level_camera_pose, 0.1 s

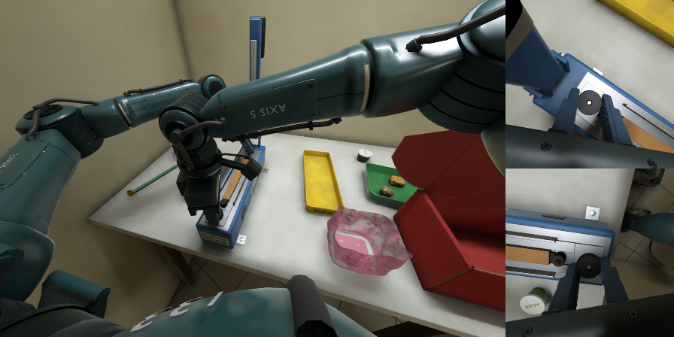R -84 308 216, 0 100 0, 11 0 -99, 27. L -10 307 471, 46 88 5, 11 0 -99, 27. Base. Head 14 40. Camera 404, 0 65 76, 100 0 0
R479577304500600500511500401027 L498577368546588505511500401027 B500500500 E500500

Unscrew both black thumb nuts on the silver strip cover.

R479577304500600500529500404023 L498577368545588514530500405023 E500499
